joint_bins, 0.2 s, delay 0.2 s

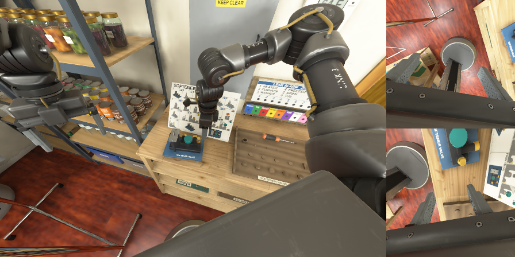R joints 113 30 -113 119 -71 12 116, 464 -207 1071, 0 0 -100, 88 -48 0, 60. L joints 150 13 -139 115 -47 47 -166, 436 196 1232, -10 10 -99, 25 -96 -13, 110. Torso joints 816. Head -20 48. Camera 124 -27 1510, 63 -23 -74, -34 -94 0

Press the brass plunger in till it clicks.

done
